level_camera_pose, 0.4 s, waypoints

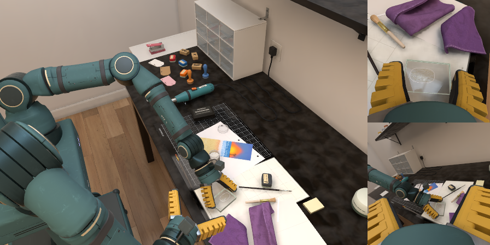R -20 616 400, 50 7 86, 84 19 -50, 87. L 49 844 573, 47 65 -59, -78 0 -62, 68. Camera 1631, -6 66 75, 100 9 0
R495654350550507586584519450087 L512711393547565441422500438068

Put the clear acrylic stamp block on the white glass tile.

L512712393547565441422500438086
